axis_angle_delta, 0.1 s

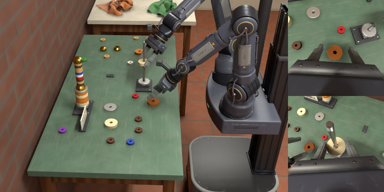R 498 7 903, 57 32 -75, 49 -87 0, 55. L 450 153 820, 62 -21 -76, -32 -95 0, 75. Base. Camera 429 1582 1760, 4 -83 -56, -100 -4 0

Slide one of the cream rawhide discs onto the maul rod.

right position: 0.0 0.1 -2.5; rotation: -0.99 -0.09 -0.06 0.1; gripper: 4.5
left position: 0.0 0.0 -0.4
base: 0.0 0.0 0.0
